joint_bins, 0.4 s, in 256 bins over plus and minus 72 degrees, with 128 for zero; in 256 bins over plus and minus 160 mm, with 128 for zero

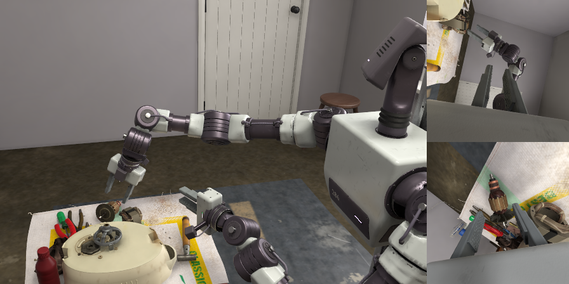R joints 71 40 -42 44 -77 -40 18, 683 -453 79, 36 -13 -92, -77 52 -37, 58. L joints 30 4 -49 110 -17 -31 -56, 503 -213 217, 50 -87 0, 0 0 100, 22. Torso joints 479. Camera 657 718 828, -23 -87 -43, -97 24 2

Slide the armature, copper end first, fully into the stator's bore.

127 121 123 107 147 135 109 141 128 128 128 128 128 128 128 55 128
